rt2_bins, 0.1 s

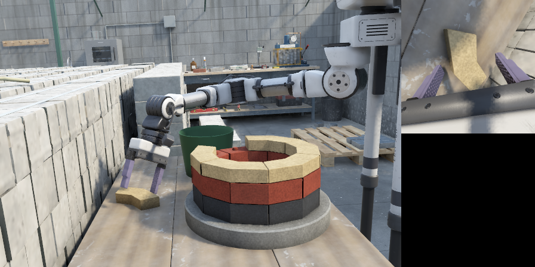R 802 268 46, 21 39 -89, 46 76 45, 95. Base. Camera 455 1151 389, 19 -96 -22, -98 -18 -5

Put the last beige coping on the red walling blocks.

0 125 131 125 113 137 122 35 128 128 128
